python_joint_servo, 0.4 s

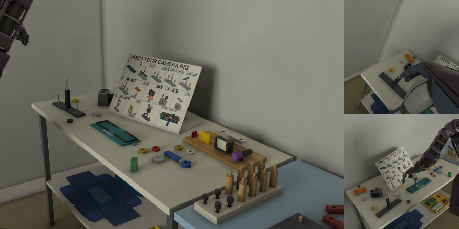R joints 149 8 -101 118 -78 60 -70, 333 134 348, -3 22 -98, 99 11 0, 75, tips 13 -3 105, 20 84 106, 5 85 106, -9 33 56, -18 33 50. Torso joints 566. Base. Camera -432 -1392 636, 71 61 -34, 66 -75 3
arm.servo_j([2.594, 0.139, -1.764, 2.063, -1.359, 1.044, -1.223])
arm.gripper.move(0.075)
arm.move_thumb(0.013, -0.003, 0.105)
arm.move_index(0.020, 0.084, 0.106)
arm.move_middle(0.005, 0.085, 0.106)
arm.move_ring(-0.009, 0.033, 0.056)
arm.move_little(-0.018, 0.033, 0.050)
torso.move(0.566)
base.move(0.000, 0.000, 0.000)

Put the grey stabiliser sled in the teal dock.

arm.servo_j([2.460, 0.268, -1.792, 2.108, -1.549, 0.844, -1.202])
arm.gripper.move(0.063)
arm.move_thumb(0.013, 0.001, 0.104)
arm.move_index(0.020, 0.079, 0.105)
arm.move_middle(0.005, 0.076, 0.106)
